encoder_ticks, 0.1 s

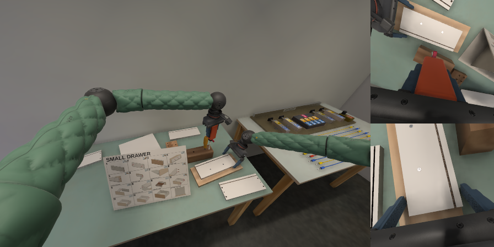R joints 72 56 -104 94 -69 56 -88, 702 -313 36, -19 47 -87, 93 37 0, 110. L joints 86 14 -94 98 85 -85 113, 706 -160 286, 1 -1 -100, -48 88 -1, 42. Torso joints 830. Base. Camera 153 -7 800, 78 0 -63, 0 -100 0
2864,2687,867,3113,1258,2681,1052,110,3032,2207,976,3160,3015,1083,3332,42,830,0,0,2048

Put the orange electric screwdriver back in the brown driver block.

2863,2687,867,3112,1259,2681,1051,110,3034,2257,966,3172,3016,1096,3215,32,829,0,0,2048
